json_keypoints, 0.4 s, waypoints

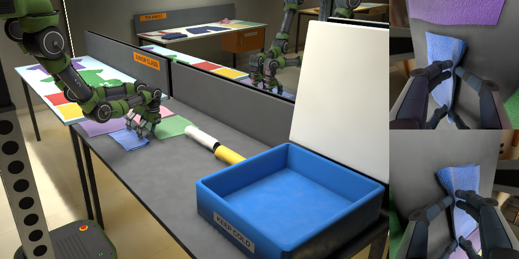R 498 -74 832, -62 -1 -79, -79 0 62, 5, tips 0 -12 144, 12 10 145, -12 10 145. L 502 63 832, -62 0 -79, 79 1 -62, 5, tips 0 11 144, 12 -11 146, -12 -12 145. Base. Camera -220 -1617 1644, 51 75 -42, 81 -58 -4
{"right": {"points": [572.5, -73.1, 926.7, 508.1, -74.0, 824.6, 488.7, -74.1, 839.9], "thumb": [0.0, -11.6, 143.8], "index": [11.5, 10.3, 145.3], "middle": [-11.5, 10.0, 145.3]}, "left": {"points": [576.1, 63.4, 926.0, 511.9, 63.1, 823.9, 492.2, 63.0, 839.3], "thumb": [0.0, 10.8, 143.8], "index": [11.5, -11.0, 145.9], "middle": [-11.5, -11.7, 145.5]}, "base": [0.0, 0.0, 0.000]}

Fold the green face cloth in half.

{"right": {"points": [574.5, -73.8, 933.2, 520.7, -74.1, 823.4, 482.9, -74.4, 852.2], "thumb": [0.0, -23.3, 145.8], "index": [11.5, 21.0, 146.4], "middle": [-11.5, 21.6, 146.9]}, "left": {"points": [578.8, 63.3, 932.3, 524.3, 63.1, 822.8, 486.6, 62.8, 851.9], "thumb": [0.0, 22.7, 144.9], "index": [11.5, -21.8, 146.6], "middle": [-11.5, -22.2, 146.1]}, "base": [0.0, -0.1, 0.000]}
